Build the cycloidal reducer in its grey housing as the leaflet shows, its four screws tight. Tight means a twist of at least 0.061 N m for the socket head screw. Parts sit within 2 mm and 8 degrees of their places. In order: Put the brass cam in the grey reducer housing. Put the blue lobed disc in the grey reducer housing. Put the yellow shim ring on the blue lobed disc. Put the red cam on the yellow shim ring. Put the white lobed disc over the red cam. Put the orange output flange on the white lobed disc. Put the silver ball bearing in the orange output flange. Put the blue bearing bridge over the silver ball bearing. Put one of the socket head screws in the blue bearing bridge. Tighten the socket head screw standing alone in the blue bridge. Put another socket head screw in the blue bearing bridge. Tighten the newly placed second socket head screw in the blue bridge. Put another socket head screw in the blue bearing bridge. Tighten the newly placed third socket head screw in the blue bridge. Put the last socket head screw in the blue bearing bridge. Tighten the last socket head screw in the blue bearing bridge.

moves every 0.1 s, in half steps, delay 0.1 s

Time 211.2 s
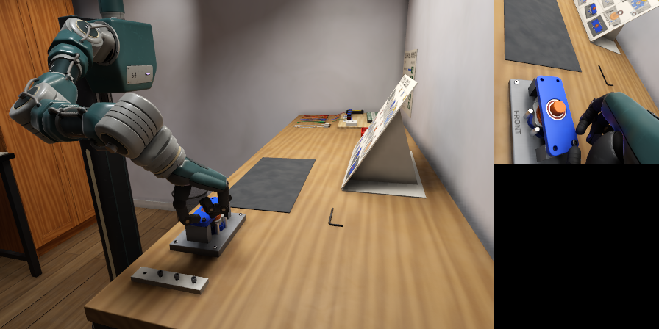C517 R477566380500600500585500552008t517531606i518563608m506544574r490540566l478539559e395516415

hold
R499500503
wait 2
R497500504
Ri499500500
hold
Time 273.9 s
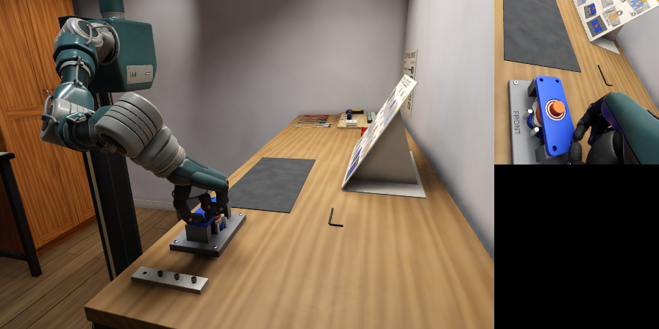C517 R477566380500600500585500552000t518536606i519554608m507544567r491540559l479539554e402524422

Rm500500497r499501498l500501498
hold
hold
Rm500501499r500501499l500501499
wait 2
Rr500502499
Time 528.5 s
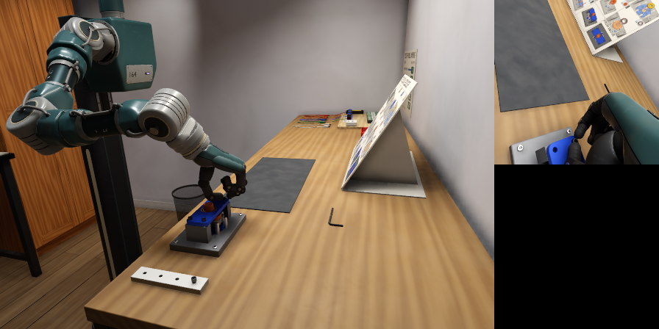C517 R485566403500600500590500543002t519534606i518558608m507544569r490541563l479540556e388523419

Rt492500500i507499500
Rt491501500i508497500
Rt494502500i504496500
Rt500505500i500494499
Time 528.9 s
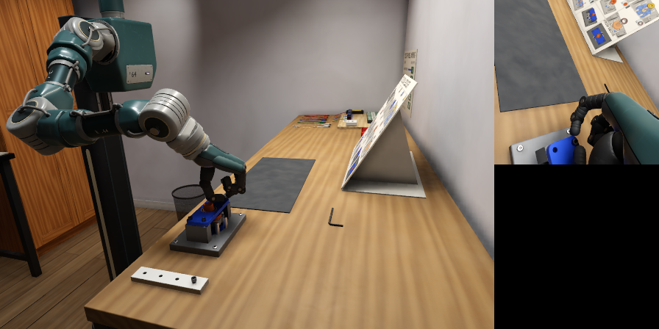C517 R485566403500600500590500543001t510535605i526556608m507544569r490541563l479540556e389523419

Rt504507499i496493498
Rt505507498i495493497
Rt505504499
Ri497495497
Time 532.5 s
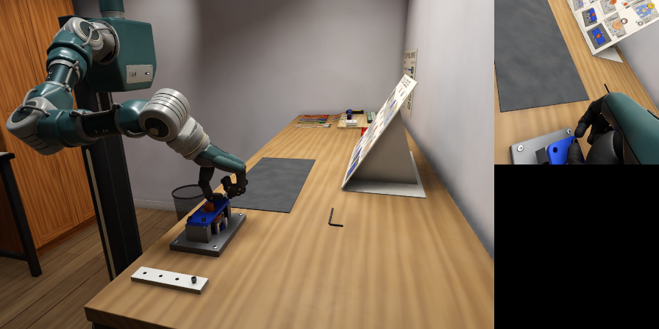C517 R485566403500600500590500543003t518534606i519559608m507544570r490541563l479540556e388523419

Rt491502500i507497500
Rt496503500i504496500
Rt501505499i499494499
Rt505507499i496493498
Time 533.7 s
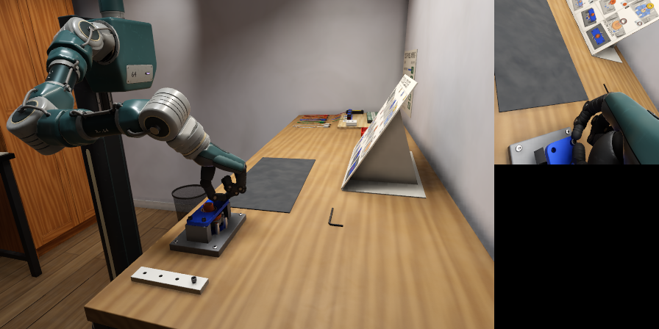C517 R485566403500600500590500543000t514537606i521554609m507544570r490541563l479540556e389523419

Rt506506497i499494497
hold
Rt503498499i499502499
Rt502497499i499505500
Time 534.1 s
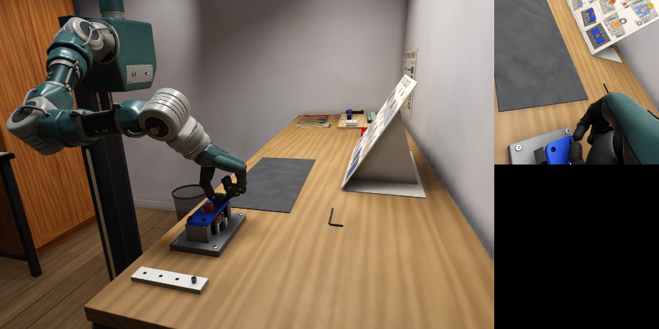C517 R485566403500600500590500543000t518537606i519554609m507544570r490541563l479540556e389523419

hold
Rt497498500i503503500
Rt492500500i506499500
Rt490501501i508497500
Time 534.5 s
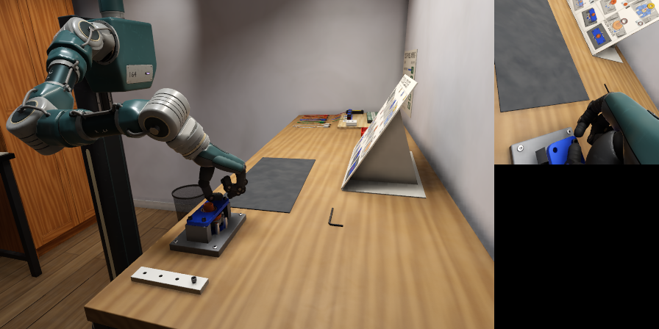C517 R485566403500600500590500543003t517534606i520559608m507544570r490541563l479540556e388523419

Rt493502500i505496499
Rt499504500i501495499
Rt504507498i497493498
Rt505508498i495493498
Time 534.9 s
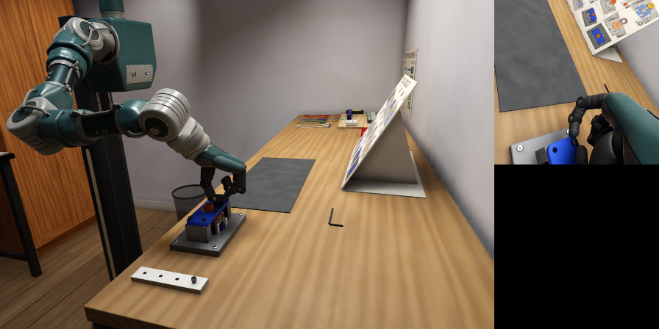C517 R485566403500600500590500543000t510537606i526553608m507544570r490541563l479540556e389523419

Rt505504499
hold
Rt505504498i498495497
Rt505504498
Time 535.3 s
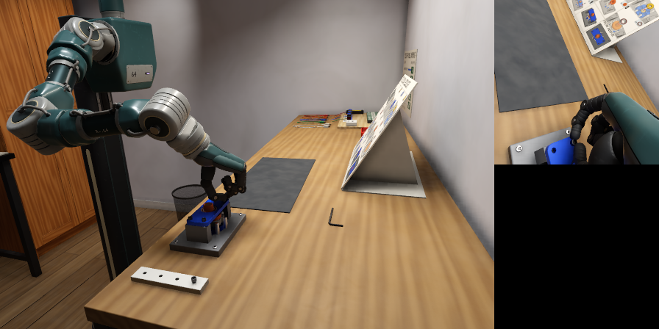C517 R485566403500600500590500543000t512538606i523553609m507544570r490541563l479540556e389523419

Rt506504497i498495496
Rt507505497
Ri498495497
Rt505506497
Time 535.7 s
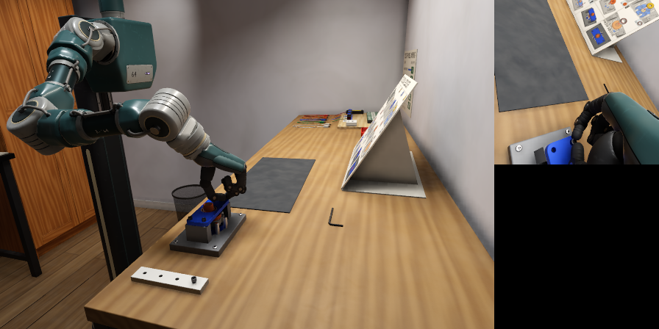C517 R485566403500600500590500543000t516537606i521554609m507544570r490541563l479540556e389523419

hold
Rt503499499i500501499
Rt503497499i500504499
Ri499505499
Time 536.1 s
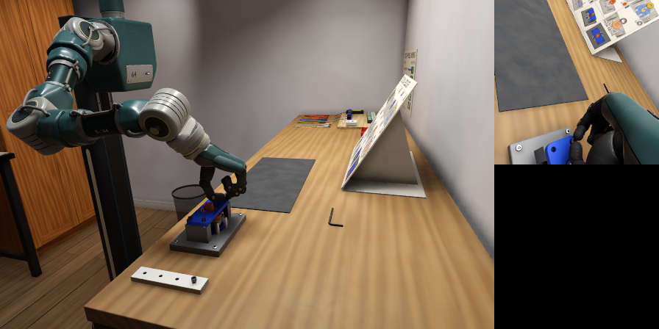C517 R485566403500600500590500543000t518536606i519555608m507544570r490541563l479540556e389523419

Rt498498500i501503500
Rt494500500i505500500
Rt491501500i508498500
Rt492502500i507497500
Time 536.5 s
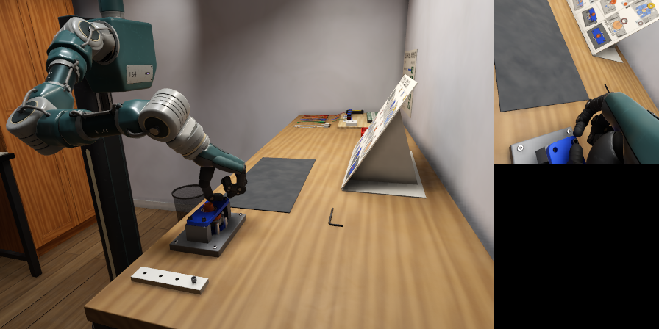C517 R485566403500600500590500543002t515534606i522558608m507544570r490541563l479540556e388523419

Rt496503500i502496500
Rt502505499i498494499
Rt505507499i496492498
Rt505505499i496494498
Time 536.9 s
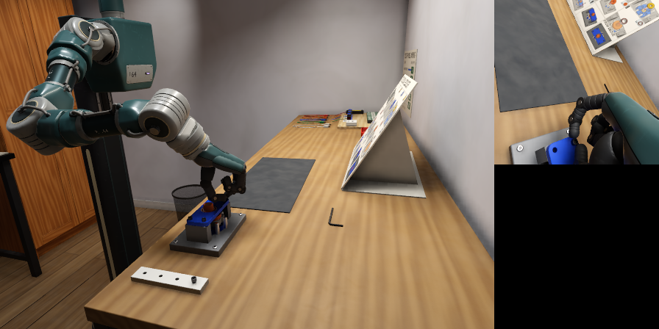C517 R485566403500600500590500543000t511538605i525552608m507544570r490541563l479540556e389523419

Rt505504499
hold
Rt505504498i497495497
R497502504t506504497
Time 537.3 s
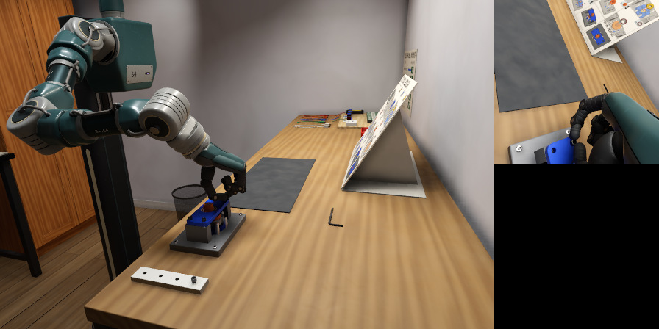C517 R485566403500600500590500543000t512538606i524553609m507544570r490541563l479540556e389523419

Ri497495496
Rt507505497
Ri499495497
Rt505506497
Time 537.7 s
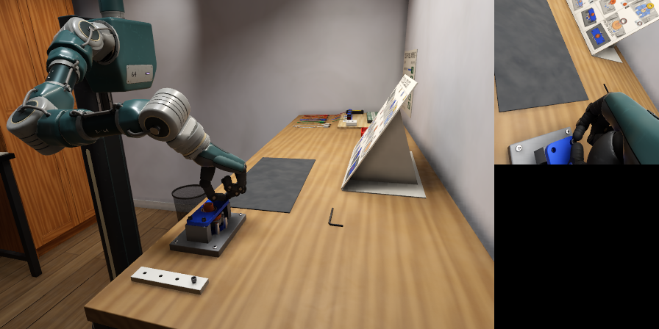C517 R485566403500600500590500543000t516536606i519554609m507544570r490541563l479540556e389523419

Rt503500500i500501500
Rt502498500i499503500
Rt502497499i499505500
Rt500498499
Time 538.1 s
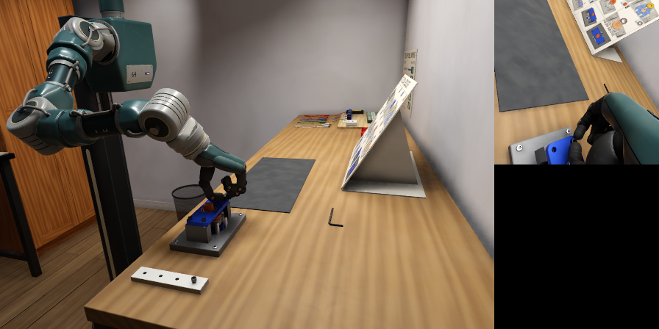C517 R485566403500600500590500543000t519535606i519556608m507544570r490541563l479540556e389523419

Rt496499500i504502500
Rt492500500i507499500
Rt491501500i508497500
Rt494503500i504496500
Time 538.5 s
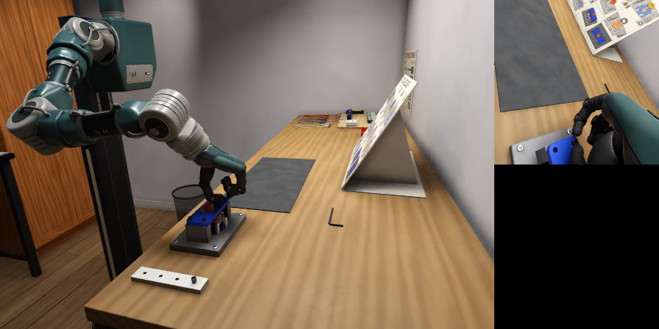C517 R485567403500600500590500543002t513534606i524557608m507544570r490541563l479540556e389523419

Rt500505500i500495499
Rt504507499i496493498
Rt505507498i495493497
Rt505504499i497495498
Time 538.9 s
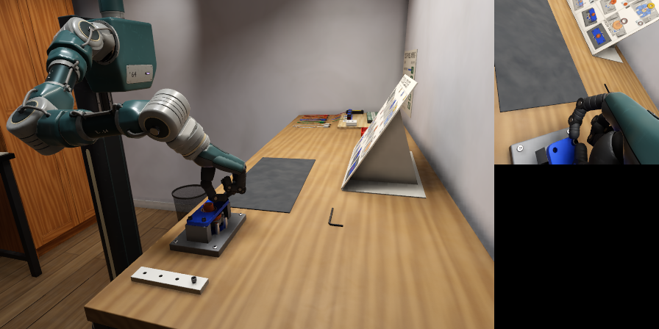C517 R485566403500600500590500543000t511538606i525552608m507544570r490541563l479540556e389523419

hold
Rt506504498i498495497
Rt506504497i497495497
Ri496495497
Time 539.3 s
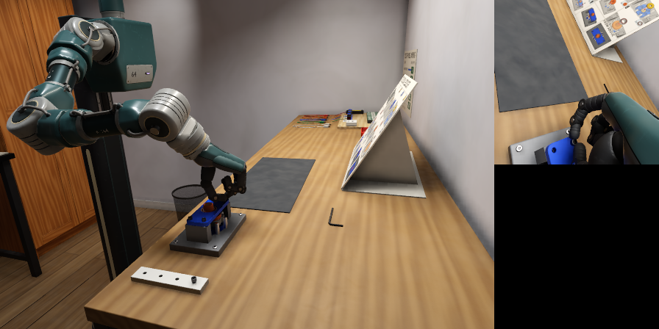C517 R485566403500600500590500543000t512538607i524553609m507544570r490541563l479540556e389523419

Rt506505497
Rt506506497i498495497
hold
hold
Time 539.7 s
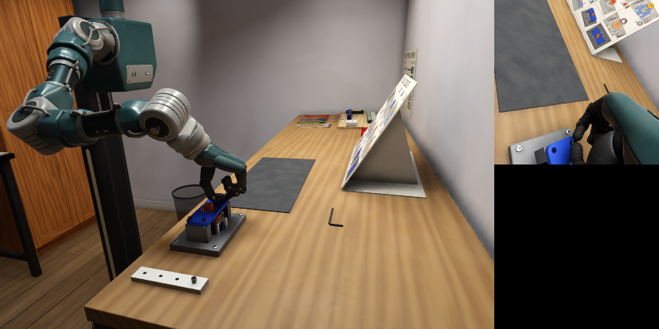C517 R485566403500600500590500543000t517536607i519554609m507544570r490541563l479540556e389523419

Rt502499499i500502499
Rt502498499i499505500
Rt501497499i499505500
Rt498498500i502503500
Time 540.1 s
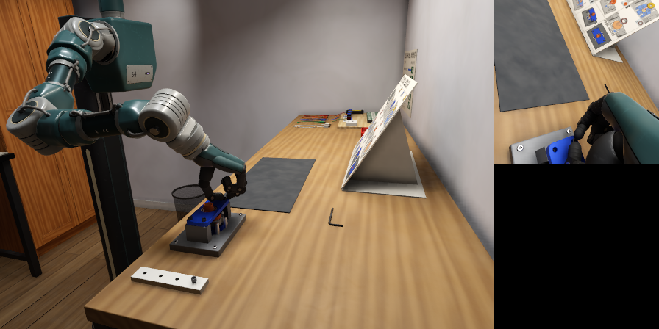C517 R485566403500600500590500543001t519535606i519557608m507544570r490541563l479540556e389523419

Rt493499500i506500500
Rt490501500i508497500
Rt492502500i505496500
Rt498504500i502496500
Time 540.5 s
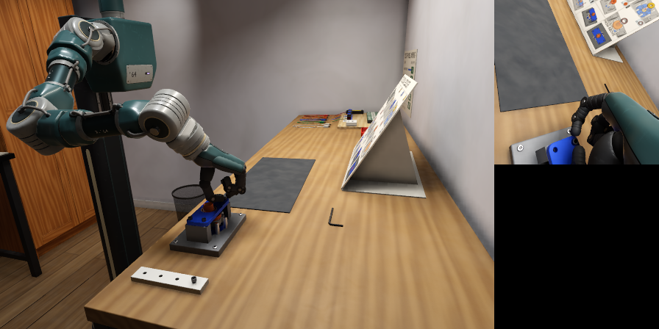C517 R485567403500600500590500543001t511534606i526556608m507544570r490541563l479540556e388523419

Rt503506499i498494499
Rt506508499i496493498
Rt505505499
hold
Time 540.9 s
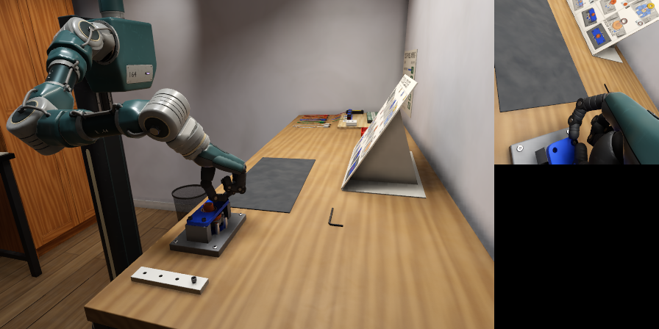C517 R485566403500600500590500543000t511539606i525552608m507544570r490541563l479540556e389523419

Rt505504498i496495497
Rt506504497
Rt506504497i497495496
Rt506505497i498495496
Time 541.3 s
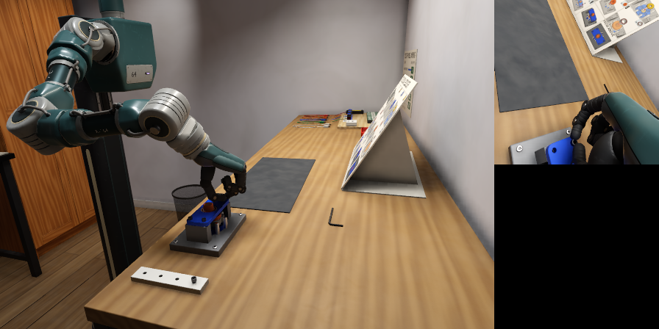C517 R485566403500600500590500543000t513537607i522553609m507544570r490541563l479540556e389523419

Rt506506497
hold
hold
Rt503500500i499501500
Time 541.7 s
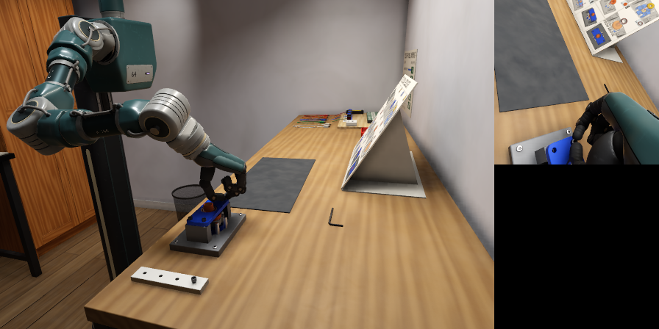C517 R485566403500600500590500543000t517536606i520554609m507544570r490541563l479540556e389523419

Rt503498499i499504500
Rt503497499i499505500
Rt499498500i500503500
Rt494499500i504501500
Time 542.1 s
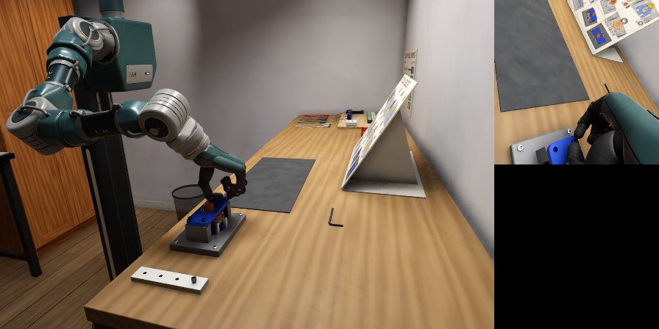C517 R485567403500600500590500543002t520534605i519558608m507544570r490541563l479540556e388523419

Rt491501500i507499500
Rt491502500i507497500
Rt495503500i503496500
Rt501505499i499494499
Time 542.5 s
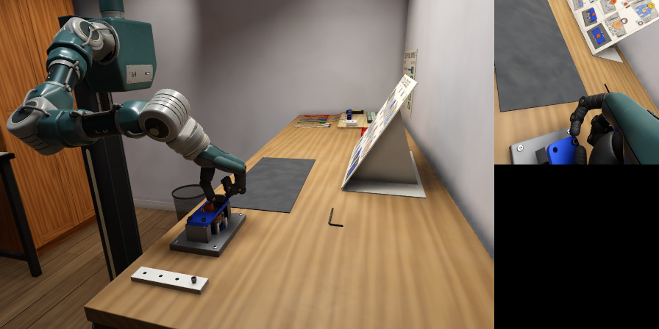C517 R485567403500600500590500543000t509535606i526556608m507544570r490541563l479540556e389523419

Rt505507498i496493498
Rt505507499i496493498
Rt505504499i497495498
hold
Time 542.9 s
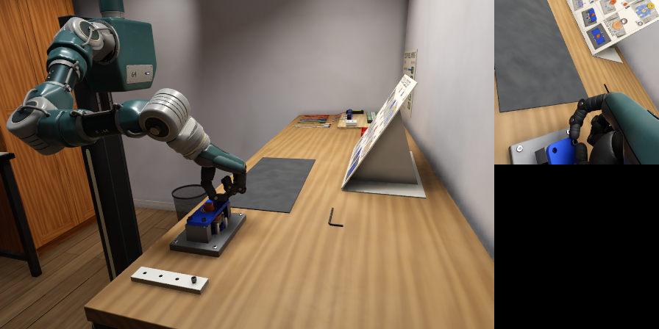C517 R485566403500600500590500543000t511539606i524552609m507544570r490541563l479540556e389523419

Rt506504498i497495497
Rt507504497
Ri497495496
Rt507504497
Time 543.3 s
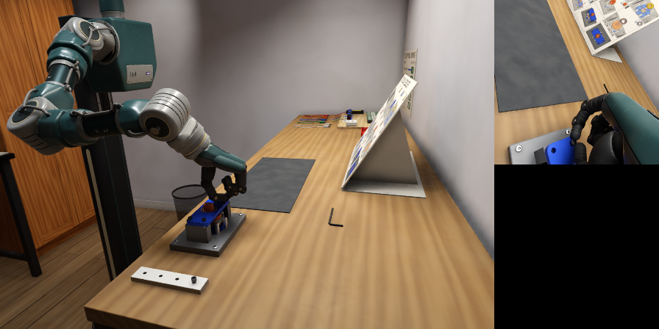C517 R485566403500600500590500543000t512538606i522553609m507544570r490541563l479540556e389523419

Rt507505497i498495497
R496498504t507505497
Rt507505497
Rt506497500i500503500
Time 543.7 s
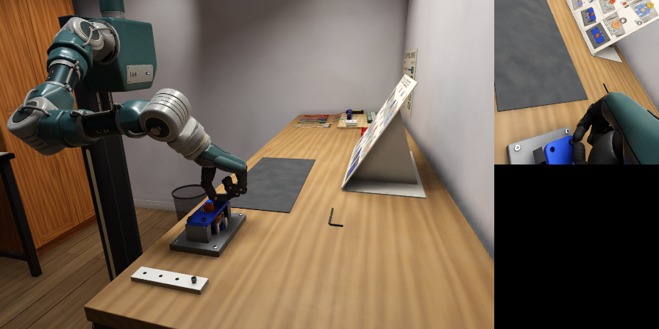C517 R486566403500600500590500543000t514538606i519553608m507544570r490541563l479540556e389523419

Rt506496500i499506500
Rt504496500
Rt497498500i503503500
Rt492500500i506499500
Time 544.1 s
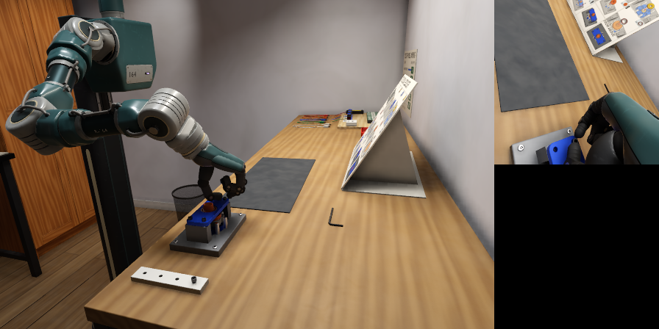C517 R485566403500600500590500543003t519534606i518558608m507544570r490541563l479540556e388523419

Rt490501500i508497500
Rt493502500i505496500
Rt499504499i501495499
Rt504507499i497493498
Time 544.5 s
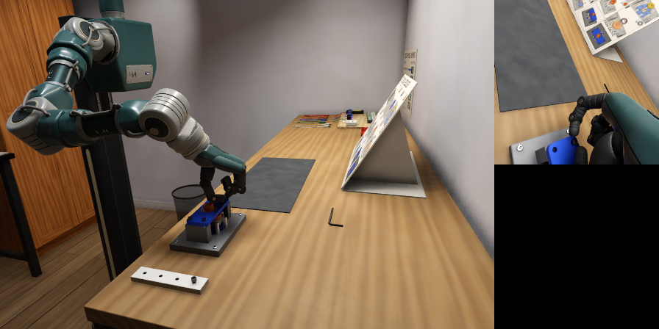C517 R485566403500600500590500543000t509535606i527555608m507544570r490541563l479540556e389523419

Rt506508498i496492497
Rt505504499i496495498
hold
Rt505503498
